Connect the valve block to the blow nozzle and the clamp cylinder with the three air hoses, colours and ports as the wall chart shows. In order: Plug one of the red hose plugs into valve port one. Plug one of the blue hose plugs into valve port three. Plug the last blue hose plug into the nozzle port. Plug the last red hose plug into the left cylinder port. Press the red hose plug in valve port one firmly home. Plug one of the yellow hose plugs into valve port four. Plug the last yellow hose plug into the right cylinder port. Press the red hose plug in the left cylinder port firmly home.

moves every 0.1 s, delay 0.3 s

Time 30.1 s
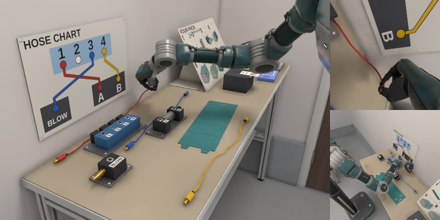C526 R489598517520584550409498540002t516535624i516558626m507545563r490543556l478542550e585562488

R490473475485502509500t500513496i502486495
R490476473485501509500
R490480473484501509500
R490483472484501509500t502514495
R490486472485501509500
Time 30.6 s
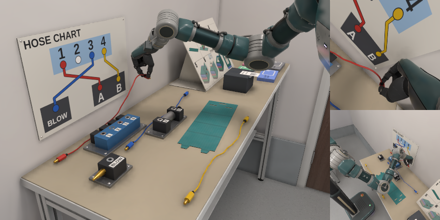C526 R485581504508597523410497544002t515535624i517558626m507545563r490543556l478542550e582560490

R489489471485501510500
R489492470485501510500
R489495469485501510500
R489498469485501510500
R488502469485501510500
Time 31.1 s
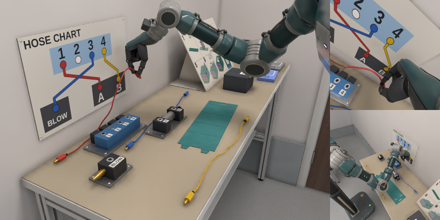C526 R478574489492600495412495547002t515535624i516558626m507545563r490543556l478542550e579563485

R488505468485501510500
R488510468485501510500
R488515468485500510500
R488522469486500510500
R489528472486501511500
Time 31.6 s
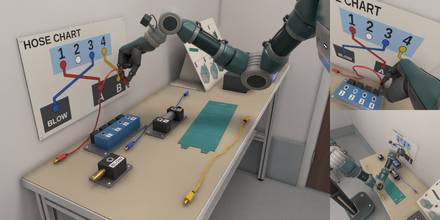C526 R472574472475592469414493550002t515535624i516558626m507545563r490543556l478542550e579571476

R491534476487501510500t503516495i503485495
R494536482488501509500t503519493i503482493
R496533488491500507500t503522492i503479491
R498526493494500505500t503524490i504475489
R499514497497500503500t502517494i503483493
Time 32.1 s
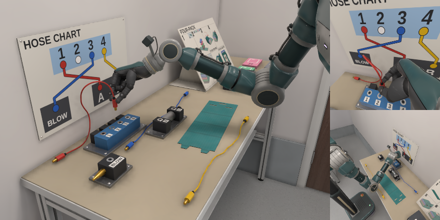C526 R465587457460575447415492552001t515535624i517558626m507545563r490543556l478542550e583580462

R501505498t502513495i502486495
hold
R501499499500501500500
hold
hold
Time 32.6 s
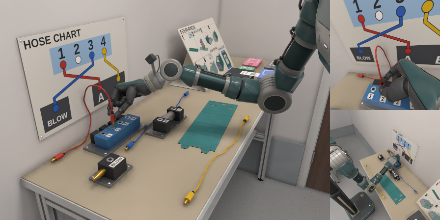C526 R464596455456568441416491553002t515535624i516558626m507545563r490543556l478542550e587583458

hold
hold
hold
R491501487500499499500
R482502476
R482502475500500499500t503516495i503485494
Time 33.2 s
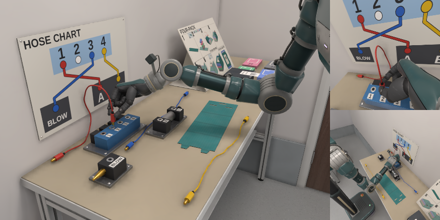C526 R464596455455568441416491554002t515535624i516558626m507545563r490543556l478542550e587583457

R488501483501500499500t502514496i502486495
R495501492
R499500497
hold
hold
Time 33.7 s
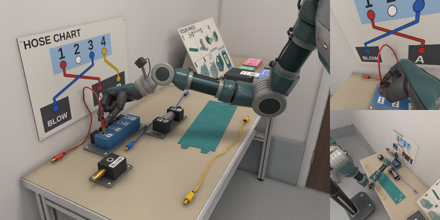C526 R458597446457569441416492553002t516535624i516558626m507545563r490543556l478542550e581583452

hold
hold
hold
hold
hold
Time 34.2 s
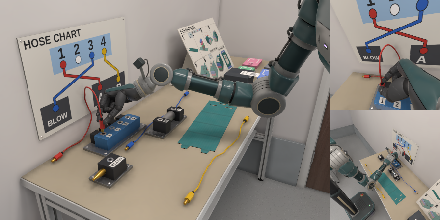C526 R457598446457569441415492553002t516535624i516558626m507545563r490543556l478542550e580583452

R501500499499500498500
R501501499498500497500
R501502499498500497500
R501505499
R501506499
R501506498
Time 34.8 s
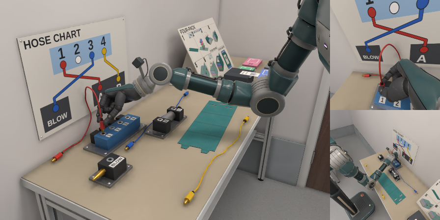C526 R457598446459569440415496553002t516535624i516558626m507545563r490543556l478542550e580583452

hold
R501503498t501517494i503483494
Rt501520492i503480492
Rt501523490i504477490
R501502498t502527488i505473487
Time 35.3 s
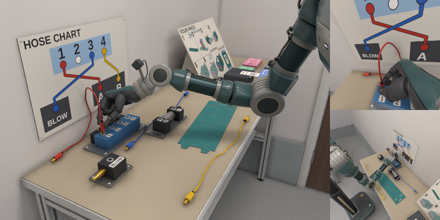C526 R458600446459569440415496553002t516535624i516558626m507545563r490543556l478542550e579583452

R501497498t502529487i506470485
R501491498
R501491499t503525489i504473487
Rt503518493i503481492m500501499
Rt503513496i502486495
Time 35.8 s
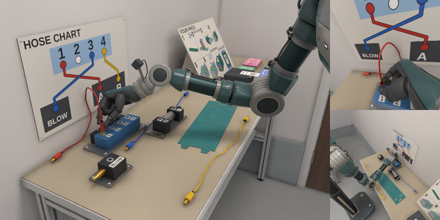C526 R458599446460569440415497553000t515536624i517558626m507545563r490543556l478542550e579583452

hold
hold
R501501498501500501500m500500501
R501502498501500502500
R501503497
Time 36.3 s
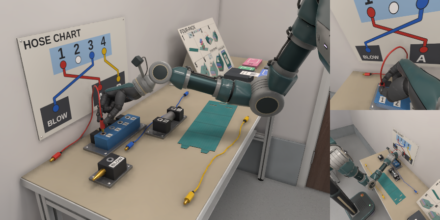C526 R458597446460569440415497553002t515535624i516558626m507546562r490543556l478542550e579583453

R500504498
R500505499
R500504499
R501503499
Rt502517494i503483494
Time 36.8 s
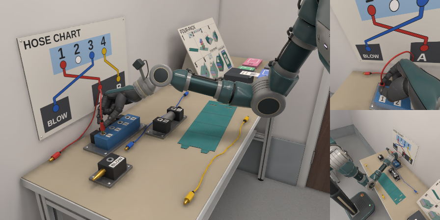C526 R458599446459569440415495553002t515535624i516558626m507546563r490543556l478542550e580583452

Rt501520493i504478491
Rt501522491i504475489
R501501498t502527488i505471486
R501497498t503529487i506469484
R501492499
